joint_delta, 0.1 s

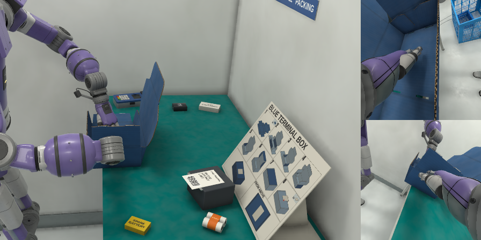R joints 20 37 -9 87 88 -84 -83, 371 -223 881, 2 23 -97, 7 97 23, 34, tips 48 97 88, 26 142 99, 4 151 106, -18 145 98. L joints 57 45 -84 103 52 -47 4, 361 102 830, -10 15 -98, -52 84 18, 29, tips 56 -104 74, 26 -143 97, 4 -153 102, -18 -145 97. Torso joints 529. Base. Camera 337 -1369 1646, 20 87 -45, 98 -19 6

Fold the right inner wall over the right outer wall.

R521511493525499481533501t500501500i500500500m500502497r500500500 L505492495491507481498485t500500500i500500500m501509509r500499500 B500500500
